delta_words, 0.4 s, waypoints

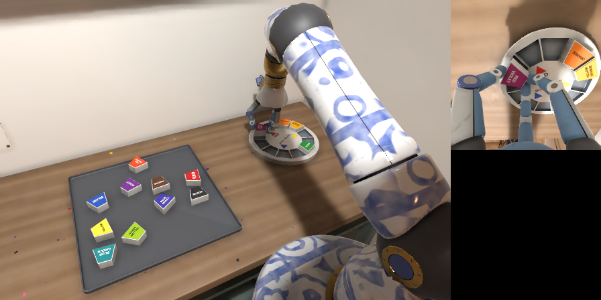R 147 531 774, -2 100 0, 99 2 -15, 27, tips 0 -45 148, 9 4 148, -9 5 148. Base. Camera 1385, 2 63 78, 100 -3 0

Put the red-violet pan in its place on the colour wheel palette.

R down 14 tipaway 0 close 15t500509499i495493497m505493497 B500500500
